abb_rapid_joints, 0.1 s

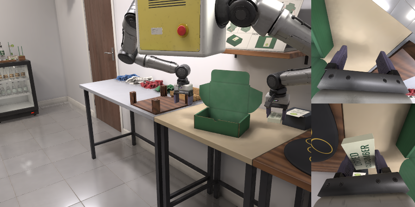R joints 26 58 -66 116 40 -70 56, 360 -293 109, 14 0 -99, -6 100 -1, 54. L joints 45 48 -88 115 48 -75 73, 348 200 107, 0 -1 -100, -1 100 -1, 78. Torso joints 520. Base. Camera -901 -558 540, 76 58 -29, 60 -80 -4
T_ROB_R: MoveAbsJ [25.7,58.4,-65.9,116.4,40.0,-70.4,55.6], vmax, fine, tool0;
T_ROB_R: g_MoveTo 54.1;
T_ROB_L: MoveAbsJ [44.7,47.7,-88.2,115.0,48.2,-75.1,72.8], vmax, fine, tool0;
T_ROB_L: g_MoveTo 77.6;
Set_torso [519.9];
Set_base [0.0,0.0,0.0];

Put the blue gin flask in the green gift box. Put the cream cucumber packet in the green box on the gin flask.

T_ROB_R: MoveAbsJ [26.0,52.4,-66.9,118.2,37.0,-76.5,60.8], vmax, fine, tool0;
T_ROB_R: g_MoveTo 51.5;
T_ROB_L: MoveAbsJ [45.5,48.9,-86.0,109.7,51.4,-72.7,70.7], vmax, fine, tool0;
Set_base [0.0,0.1,0.0];
